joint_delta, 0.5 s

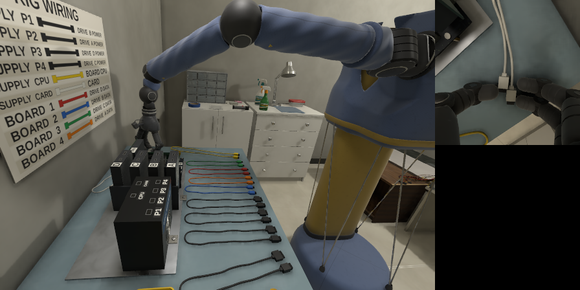R joints 118 77 95 62 64 17 -103, -61 -1136 805, 4 -3 -100, -65 -76 0, 26, tips 0 -25 159, 15 23 160, -15 24 160. Torso joints 684. Base. Camera 788 -901 1231, -91 9 -41, 7 100 7

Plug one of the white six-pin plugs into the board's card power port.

R500505504493497502501499i500501500m500500499 B500500500
